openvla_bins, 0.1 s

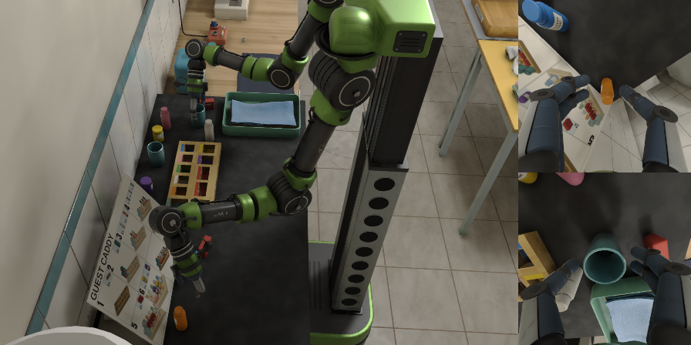R -236 -241 2016, -2 67 74, 14 -73 67, 73, tips 0 -46 145, 12 45 147, -12 45 146. L -185 308 1427, -2 67 74, 67 56 -49, 43, tips 0 30 146, 12 -29 147, -12 -30 147. Base. Camera 1416, 2 -67 -74

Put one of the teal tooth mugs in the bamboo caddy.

128 128 128 128 128 128 149 128 128 128 128 128 128 128 128 128 128 128 128 128 128 128 86 128 128 128 128 128 128 128 128 128 128 128 128
